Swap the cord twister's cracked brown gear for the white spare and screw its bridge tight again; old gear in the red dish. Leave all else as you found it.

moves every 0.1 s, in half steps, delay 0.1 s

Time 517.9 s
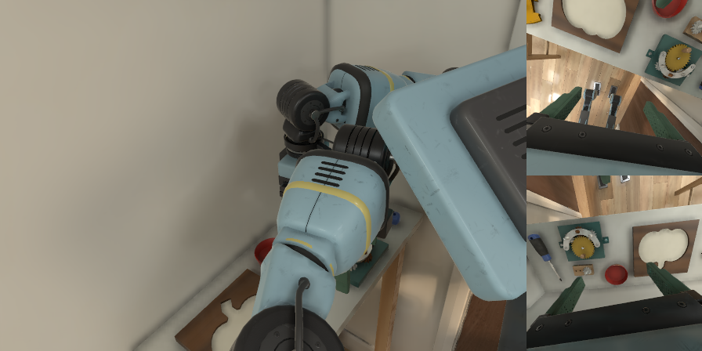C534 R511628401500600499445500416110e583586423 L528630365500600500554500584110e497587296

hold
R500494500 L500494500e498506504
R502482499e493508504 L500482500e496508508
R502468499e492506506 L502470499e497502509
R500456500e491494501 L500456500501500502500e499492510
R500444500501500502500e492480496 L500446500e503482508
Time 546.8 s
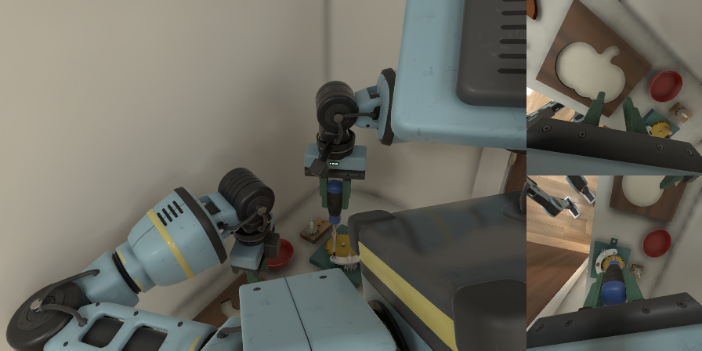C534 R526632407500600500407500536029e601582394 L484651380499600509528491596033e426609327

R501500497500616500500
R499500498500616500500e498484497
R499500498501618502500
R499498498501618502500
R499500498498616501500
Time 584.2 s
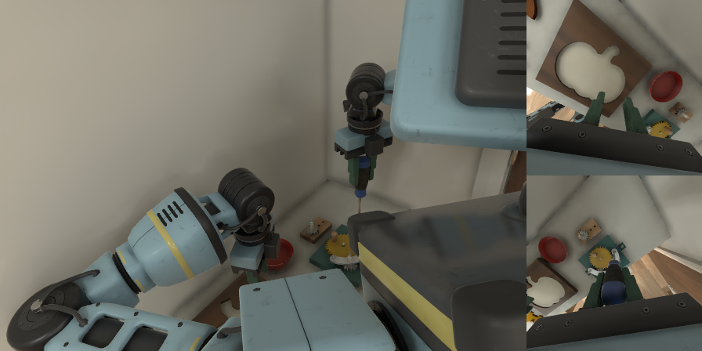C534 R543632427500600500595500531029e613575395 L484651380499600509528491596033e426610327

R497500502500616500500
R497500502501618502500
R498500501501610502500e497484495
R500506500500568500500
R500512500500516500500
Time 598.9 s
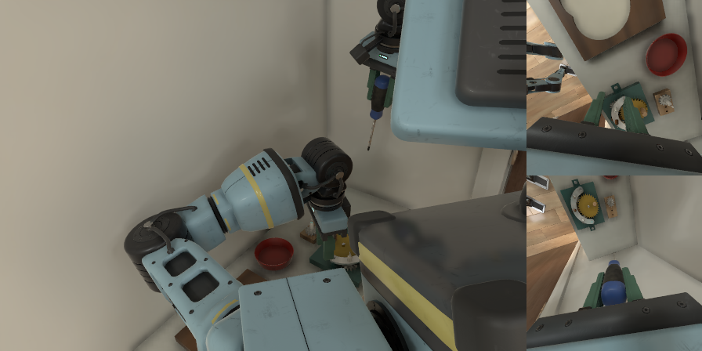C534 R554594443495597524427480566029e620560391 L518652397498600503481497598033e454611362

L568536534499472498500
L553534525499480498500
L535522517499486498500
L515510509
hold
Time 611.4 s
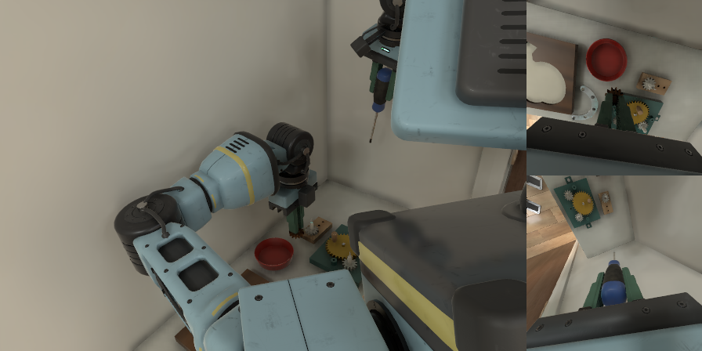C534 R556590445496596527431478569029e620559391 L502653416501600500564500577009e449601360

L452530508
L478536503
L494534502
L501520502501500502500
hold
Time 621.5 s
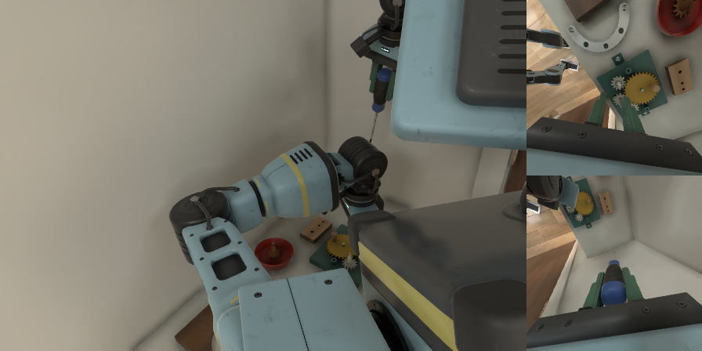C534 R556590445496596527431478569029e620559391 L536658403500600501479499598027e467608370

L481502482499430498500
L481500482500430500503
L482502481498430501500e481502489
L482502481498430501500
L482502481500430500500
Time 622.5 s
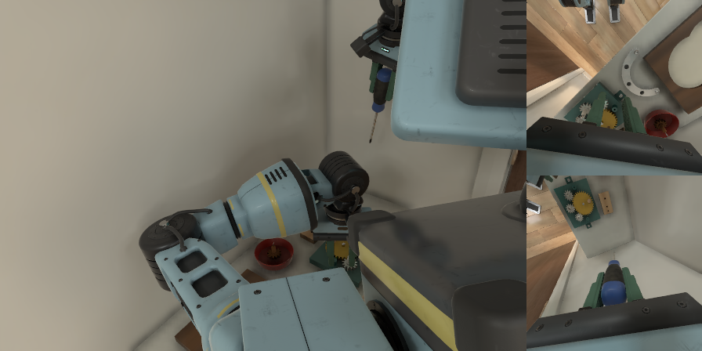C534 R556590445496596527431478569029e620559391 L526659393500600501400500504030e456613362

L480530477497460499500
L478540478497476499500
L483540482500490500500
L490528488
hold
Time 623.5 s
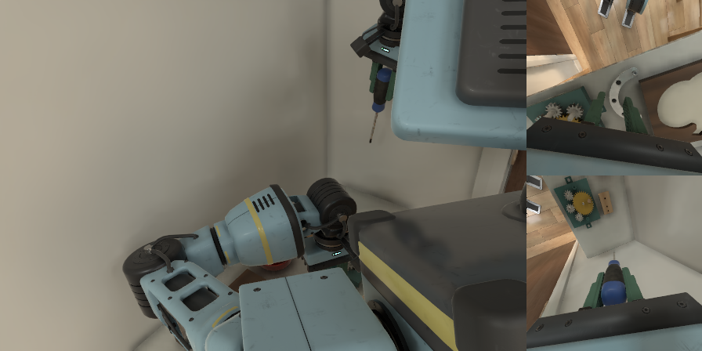C534 R556590445496596527431478569029e620559391 L520669387500600501404500471033e450620356

L501532502500502500500
L500528500
L500522500
hold
L500504500
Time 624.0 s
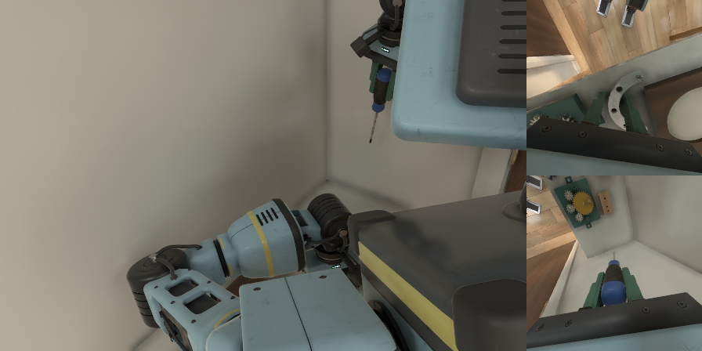C534 R556590445496596527431478569029e620559391 L520677387500600500404500472033e450624354

L500500500500500500467
hold
hold
hold
hold
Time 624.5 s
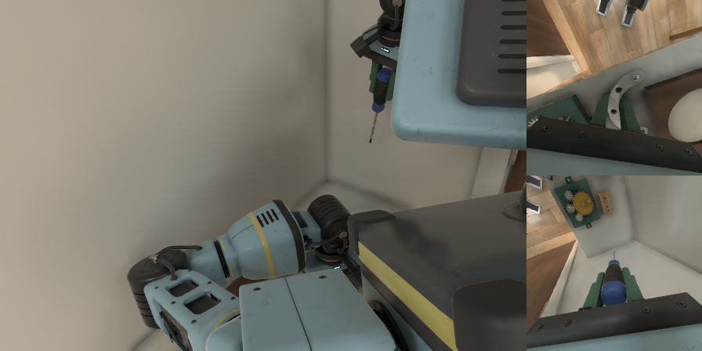C534 R555590445496596527431478569029e620559391 L520677387500600500404500472019e450624354

hold
L500490500
L500476500e497482507
L500458500
L500442500
L501426502500502500500
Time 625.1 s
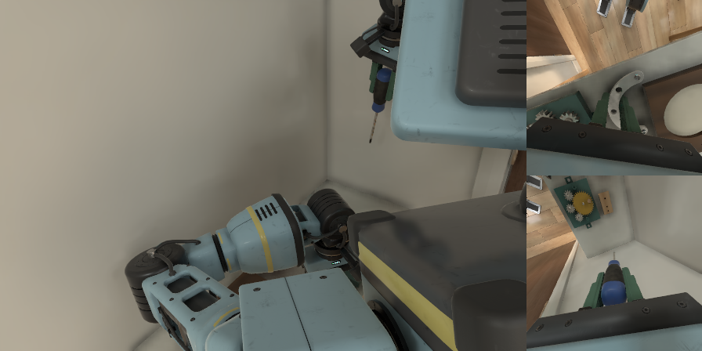C534 R556590445496596527431478569029e620559391 L520672387500600500404500472019e450621355

L502422503500508500500
L509440511498522501500
L518466519498538501500
L525486527500550500500
L527498530502558499500
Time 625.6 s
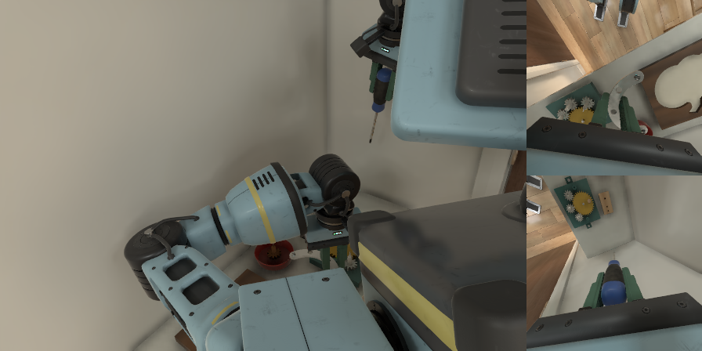C534 R555590445496596527431478569029e620559391 L522656389500600500401500488019e452613360

L528502532502564499500
L528502532500564500500
L528502532500564500500
L528502532502564499500
L528502532502562499500
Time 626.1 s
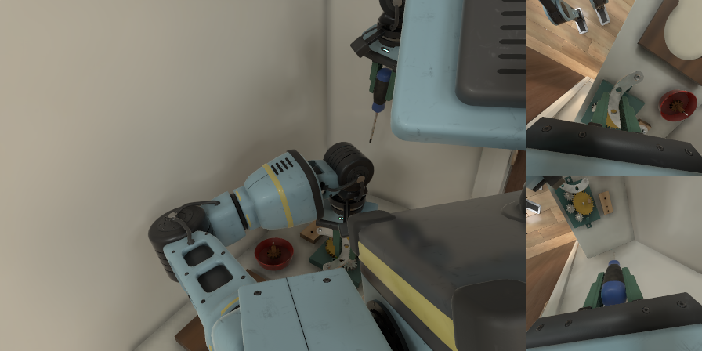C534 R556590445496596527431478569029e620559391 L530656398500600499411500545019e460611366

L527502530500562500500
L526502528501560502500
L525504527502556499500
L517512518502536499500
L506520506500514500500
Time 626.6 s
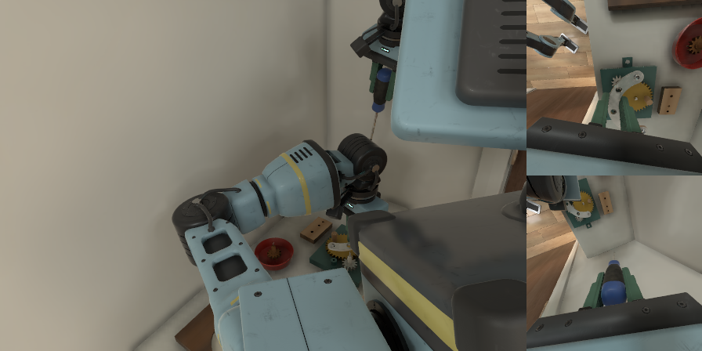C534 R556590445496596527431478569029e620559391 L536657405500600500445500583019e469609371

L500516500500504500500
L500506500
hold
hold
L500506500
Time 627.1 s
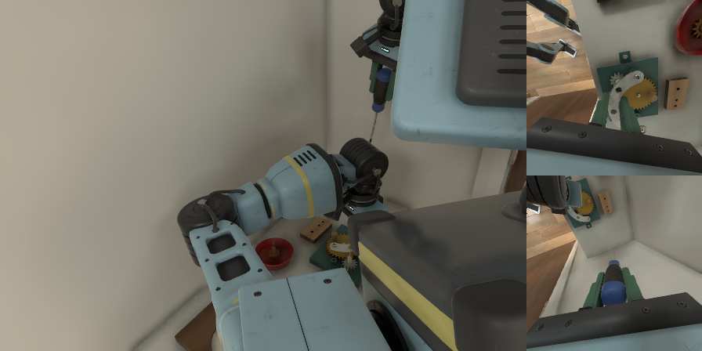C534 R556590445496596527431478569029e620559391 L538660407500600500455500589019e470610371

L499514503
L499522503
L500524500
L502526499
L500524500
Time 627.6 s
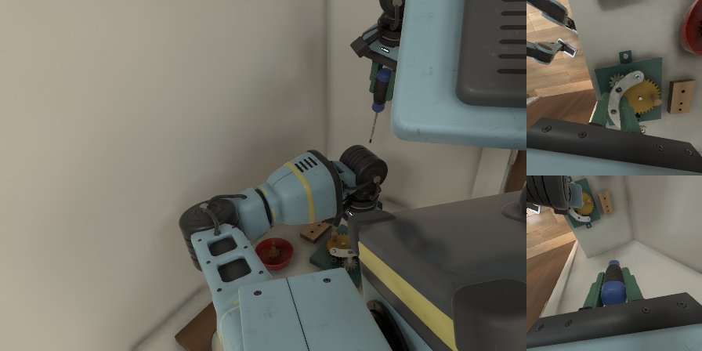C534 R556590445496596527431478569029e620559391 L538665407500600500455500589019e470612371

L500520500500502500500
L500516500
L500512500
L500510500
L500506500
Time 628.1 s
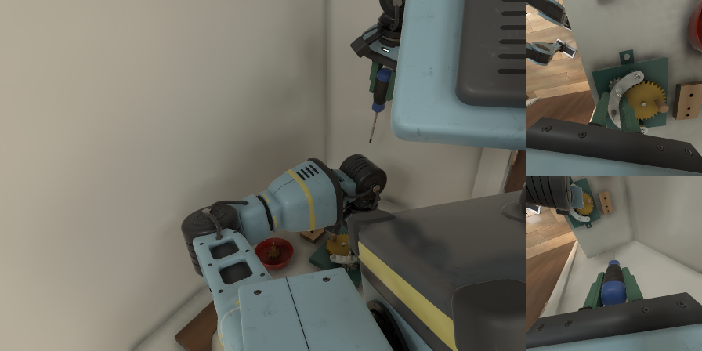C534 R556590445496596527431478569029e620559391 L538670407500600500456500590019e470615370

hold
hold
L500500500500500500513
hold
hold
hold
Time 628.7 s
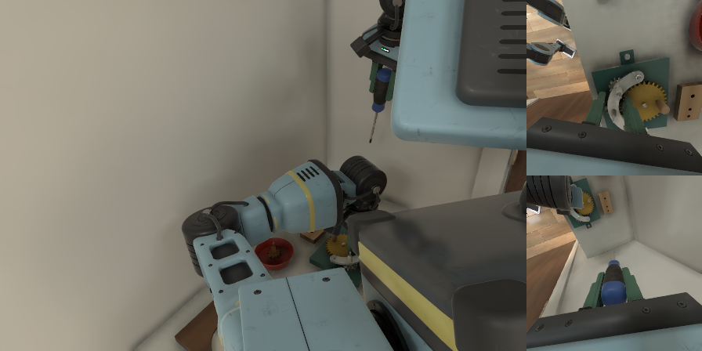C534 R556590445496596527431478569029e620559391 L538670407500600500456500590032e470615370

L500490500
L500472500
L496450498
L489434495500504500500e486460504
L468438485501512502504
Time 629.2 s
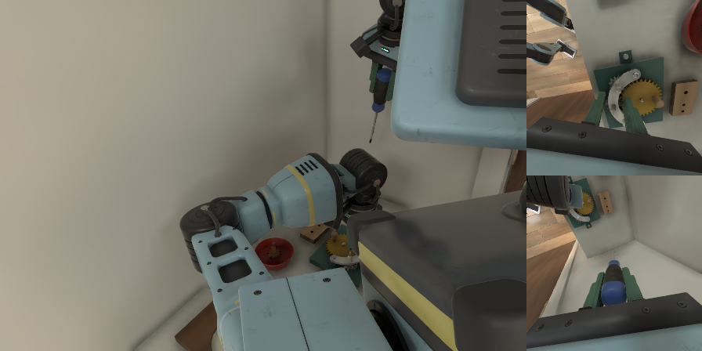C534 R556590445496596527431478569029e620559391 L538664407500600500456500590032e470613371

L442458471501522502500
R497506495497498499500 L421478461504530502507
R490520488495492496500 L411488456504536502500
R484540479491484494500 L409492453504538502504
R480558470486476493500 L409492453504536502500
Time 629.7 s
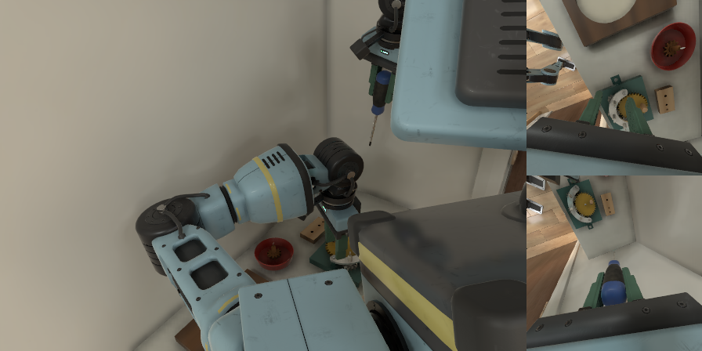C534 R555592444496597525429480567029e620560391 L521654399499600503477497597041e454606363

R476570463480472492500 L407494454502536503505
R471576459477470491500e477532508 L407494454502538503500
R470580458478470493500 L411494456504536502504
R470580458479472494500 L416492457504532502500
R474576464483472497500 L431494464501528502500
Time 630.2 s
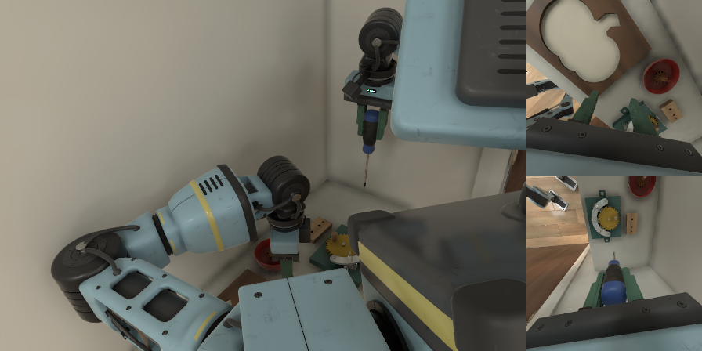C534 R548611434499600508413495549029e615568394 L496652386498600508511493599054e432603341

R482566476492472498500 L450496475501520502500
R491554487497474499500 L471498485501512502500
R497540495498480501500 L488498493
R500524500500488500500 L497500499
R501510502500494500500
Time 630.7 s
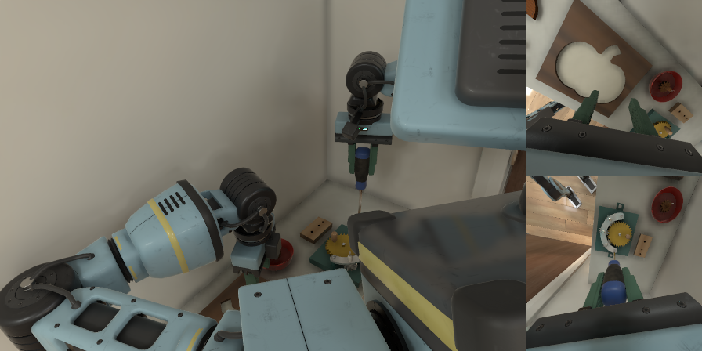C534 R543628428500600500404500527029e613578396 L485651379498600510528491596054e425601327

hold
hold
hold
R500510500500504500500
R500520500500508500500
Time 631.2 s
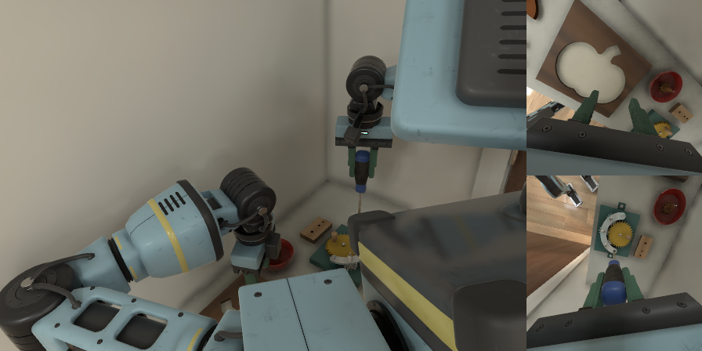C534 R543629428500600500403500525029e613579396 L485651380498600509527491596054e425601327

R500522500
R500516500500508500500
R500508500500546500500
R502506499500586500500
R502506499500604500500
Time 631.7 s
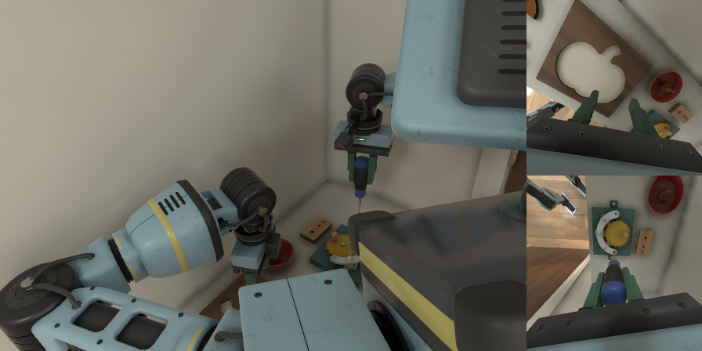C534 R543633428500600500409500541029e613580396 L485651380498600509527491596054e425601327

R502506499501608502500
R501506497501610502500e504492499
R501506497500610500500
R499506498500610500500
R499506498500610500500
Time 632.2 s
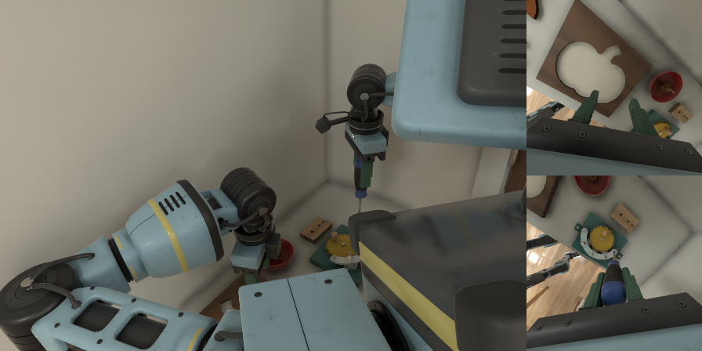C534 R544633428500600500495500600029e614578396 L485651380498600509527491596054e425601327

R499506498501610502500
R499506498501608502500e499488498
R497506499500608500500
R497506499500610500500
R497506499501610502500
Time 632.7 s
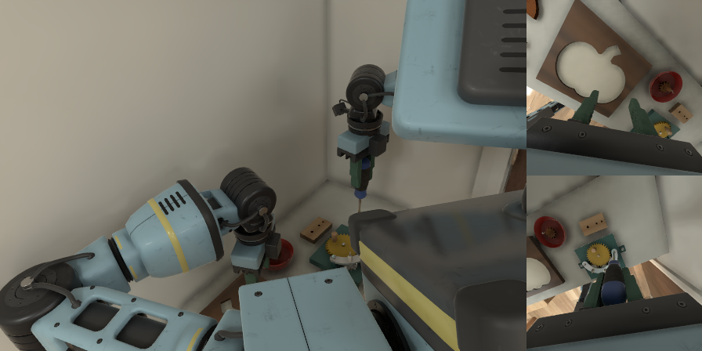C534 R543633427500600500583500556029e613576395 L485651380498600509527491596054e425601327

R498506501501610502500
R498506501500610500500
R497506502500610500500e494486494 Le501500502
R497506502500608500500
R498506501501608502500
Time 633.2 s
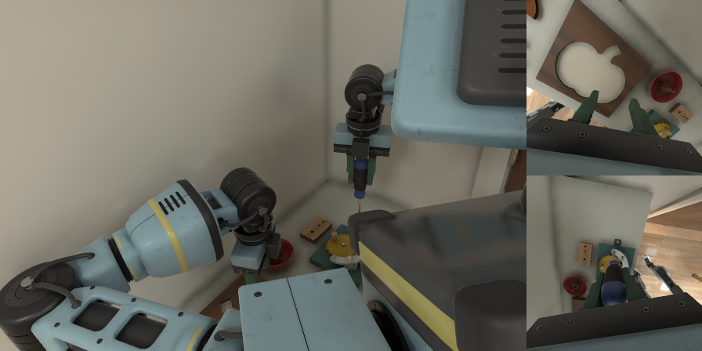C534 R543633427500600500591500459029e612573395 L485651380498600509527491596054e425601327

R499506503501610502500
R499506503500610500500
R498506504500610500500
R499506503500602500500
R501506502500564500500
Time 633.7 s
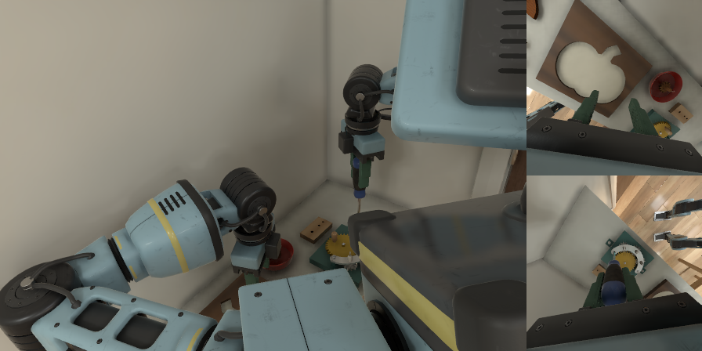C534 R542633428500600500523500403029e611570394 L485651380498600509527491596054e425601327

R501506502500524500500
hold
hold
R500496500
R500490500502492499500
R499488498500450500500
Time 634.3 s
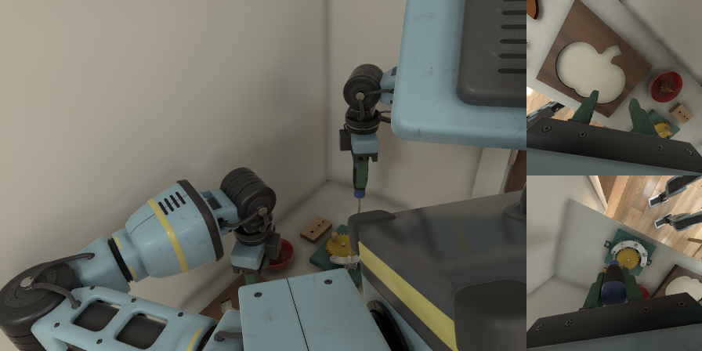C534 R542633428500600500494500400029e610569393 L485651380498600509527491596054e425601327

R499494496500406500500
R501500497500388500500
R502500499499384498500
R502500499499384498500e501506502
R501500497500384500500
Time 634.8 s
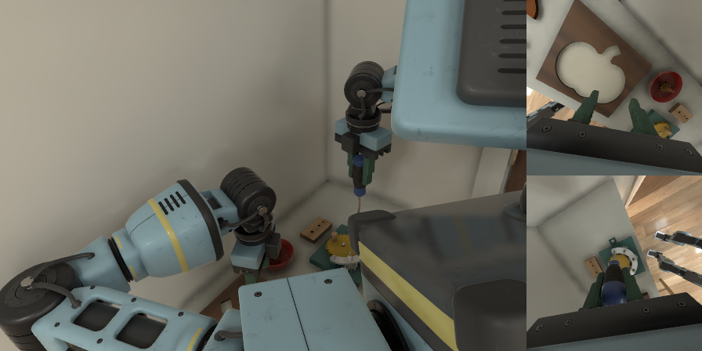C534 R543632428500600500568500426029e612572394 L485651380498600509527491596054e425601327

R502498499502384499500
R502500499502384499500
R502500499500382500500
R503500501499382498500
R503498501499384498500
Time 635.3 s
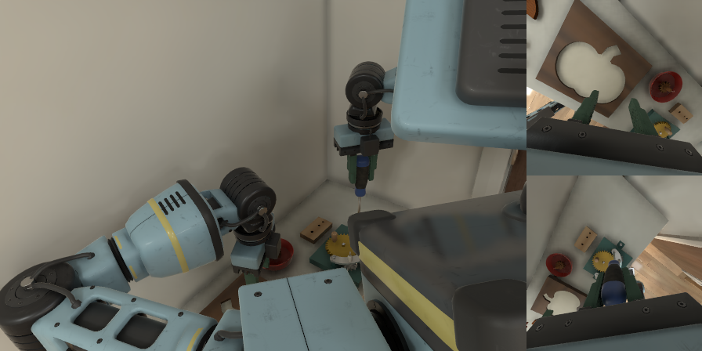C534 R543632427500600500599500516029e613574395 L485651380498600509527491596054e425601327

R503500501499384498500
R501500502500382500500
R502500503500382500500
R501500502499384498500
R501500502499384498500
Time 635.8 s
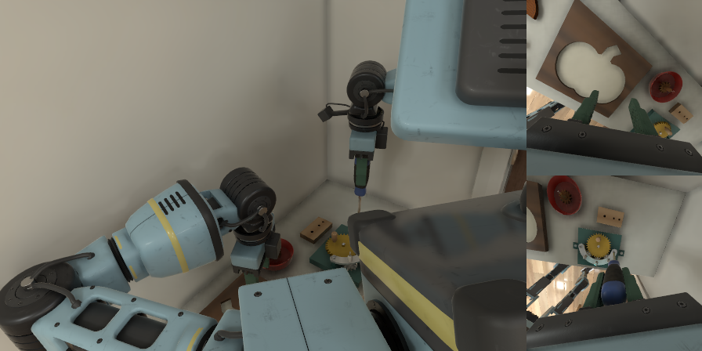C534 R544631428500600500520500598029e614577396 L485651380498600509527491596054e425601327

R499500503500382500500
R501500504500382500500e498502501
R499500503499384498500
R498498501499384498500
R497498499500382500500
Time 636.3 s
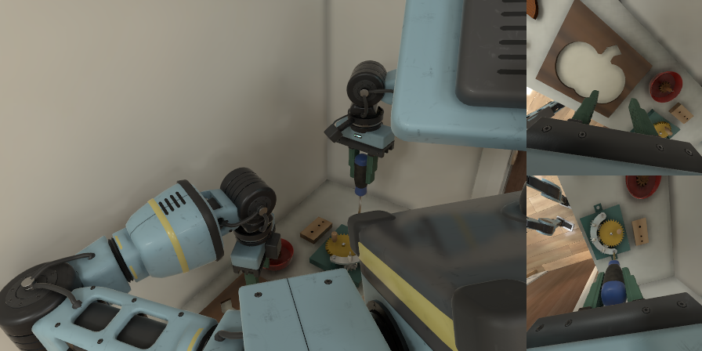C534 R544632428500600500422500562029e613579396 L485651380498600509527491596054e425601327

R497502499500390500500
R498510501500432500500
R498514501500484500500
R500510500500546500500
R502504499500592500500
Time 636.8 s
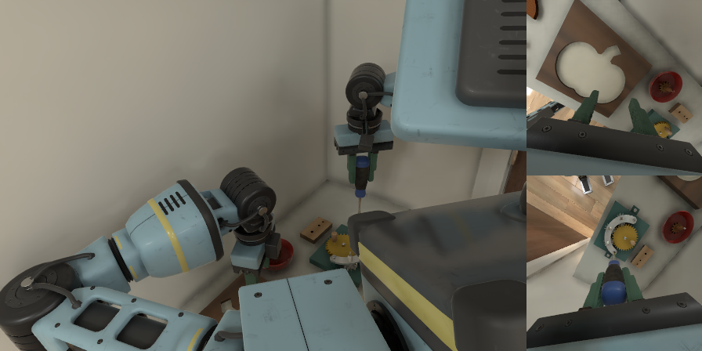C534 R543633429500600500400500494029e613582397 L485651380498600509527491596054e425601327

R503502498500614500500
R503504498501618502500e504486499 L500500500
R502504499500618500500
R502504499500618500500
R501504497500616500500
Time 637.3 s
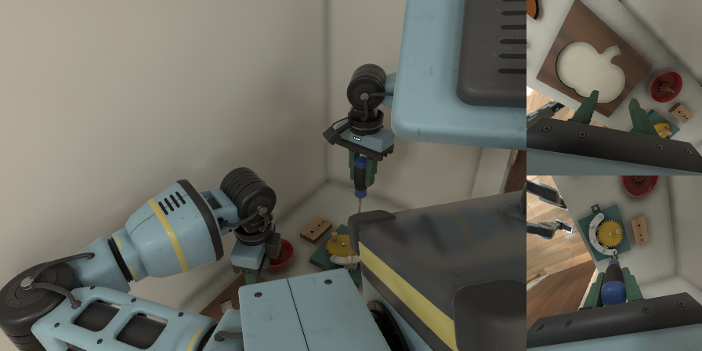C534 R544633428500600500441500581029e613579396 L485651380498600509527491596054e425601327

R501504497501616502500
R499504498501618502500
R499504498500618500500
R497504499500616500500
R497504499500616500500
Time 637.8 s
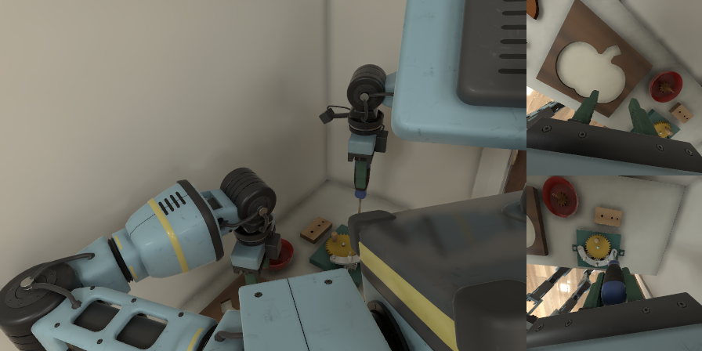C534 R544633427500600500546500589029e614578396 L485651380498600509527491596054e425601327

R497504499501618502500e498484497
R497504499501618502500
R497504499501616502500
R497504502500616500500
R497504502500618500500
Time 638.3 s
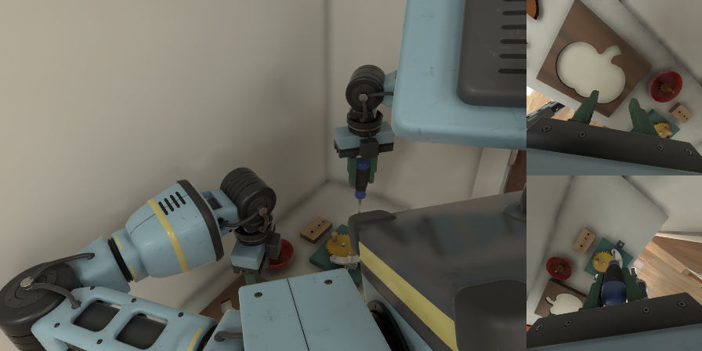C534 R543633427500600500600500500029e613575395 L485651380498600509527491596054e425601327

R497504502500618500500
R499504503501616502500
R499504503501616502500
R499504503500618500500
R499504503500610500500e491482494
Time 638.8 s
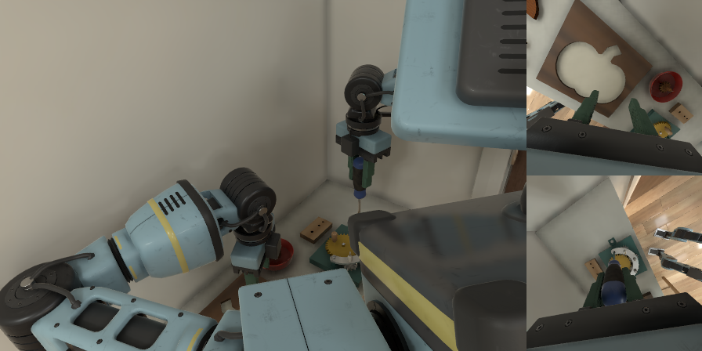C534 R543633428500600500545500411029e612572394 L485651379498600509527491596054e425601327

R499504503500568500500
R500504500502524499500
R500504500
hold
R501502502
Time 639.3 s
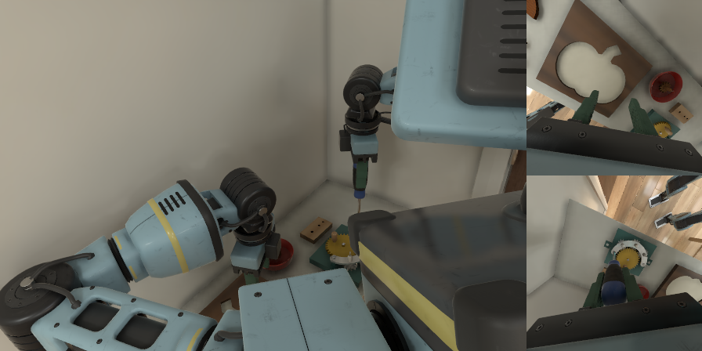C534 R542633428500600500493500400029e610569393 L485651380498600509527491596054e425601327

R501496502
R501490502500490500500
R500488500500450500500
R499494498500406500500
R501500497501386497500
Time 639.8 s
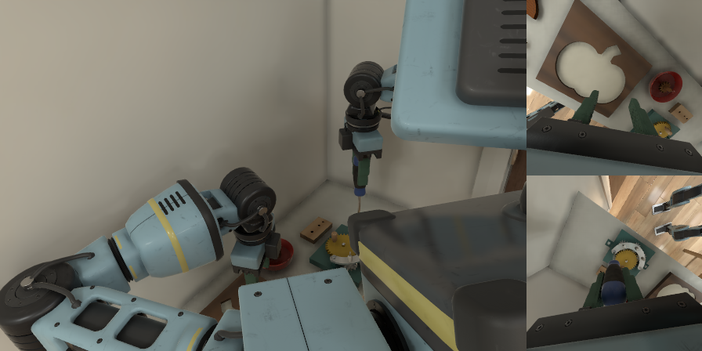C534 R542632428500600500519500402029e611569393 L485651380498600509527491596054e425601327

R501500497501384497500
R501500497499384498500
R501498497500384500500
R502498499500384500500
R503500498500384500500
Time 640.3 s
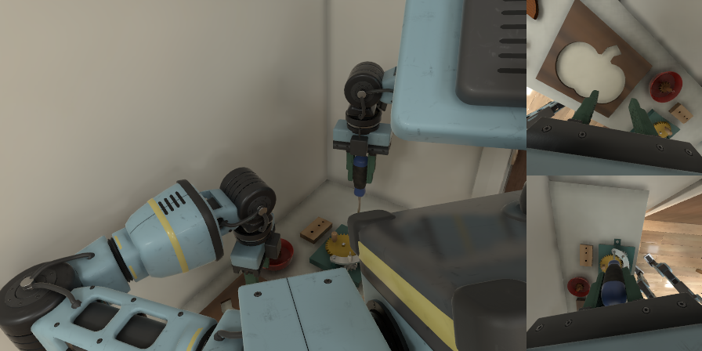C534 R543632427500600500592500462029e612573395 L485651380498600509527491596054e425601327

R503500501499384498500
R503500501499382498500
R502500499499382498500
R503500501500384500500
R501500502500384500500
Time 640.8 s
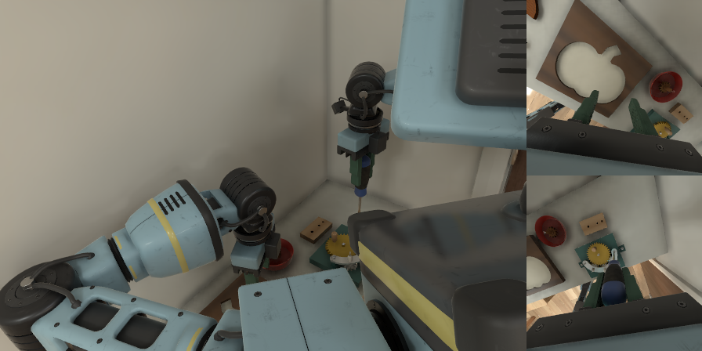C534 R543632427500600500568500573029e613577396 L485651380498600509527491596054e425601327

R502500503500382500500e499506503
R501500502500382500500
R501498502500384500500
R499500503499384498500
R499500503501382497500
